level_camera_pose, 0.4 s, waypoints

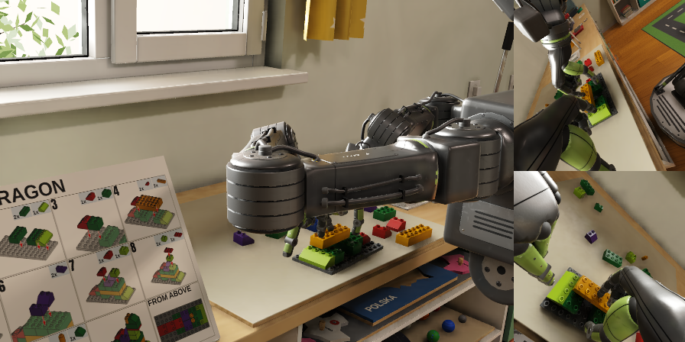R 197 481 1263, 12 99 -10, -75 16 64, 28, tips 15 16 124, 15 75 125, 6 43 74, -10 41 66, -22 40 59. L 114 465 1139, -1 100 1, -57 0 -82, 72, tips 15 12 123, 15 -105 124, 7 -44 74, -10 -40 66, -22 -39 60. Base. Camera 558, 2 28 96, 100 -6 0
R549620566512599490425516564028t500500500i500500500m500500500r500500500l500500500 L528616535499600501443500418072t500500500i500500500m500500500r500500500l500500500 B500500500

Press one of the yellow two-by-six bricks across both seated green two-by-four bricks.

R550626565513598489425517564030i500504501m500500499l501499501 L529616535t500501500m500500499r500499499
